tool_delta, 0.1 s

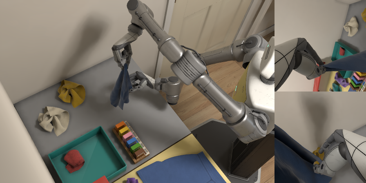R 21 1350 856, -87 21 -46, -47 0 89, 21, tips 14 25 134, 17 77 135, 7 47 80, -11 44 71. L 9 1144 828, 16 71 -69, 94 10 32, 0, tips 17 -42 133, 18 -57 134, 7 -48 68, -11 -47 60. Base. Camera 1504, 5 85 52, 100 -6 0

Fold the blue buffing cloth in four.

R500499501500500500497t500502500i500498500m500501499r501499500 L500500500500500500501t501486495i502514494m500501501r500500500 B500500500
